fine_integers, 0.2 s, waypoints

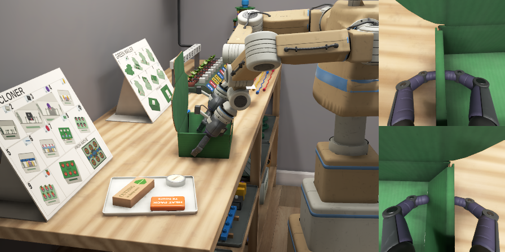R 502 -129 822, 52 -4 -86, -8 -100 0, 43, tips 0 -32 132, 0 28 132. L 514 102 814, 60 -5 -80, -7 -100 1, 4, tips 0 10 129, 0 -11 129. Base. Camera 439 1738 1409, 5 -95 -29, -100 -5 0
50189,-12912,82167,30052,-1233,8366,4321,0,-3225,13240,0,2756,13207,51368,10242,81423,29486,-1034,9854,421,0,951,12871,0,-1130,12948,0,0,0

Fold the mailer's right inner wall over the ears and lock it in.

50234,-13268,81915,29902,-1215,8741,3289,0,-2635,12861,0,2353,12869,51306,10301,80495,29432,-1055,10018,0,0,-607,11881,0,1127,11366,0,-7,-3
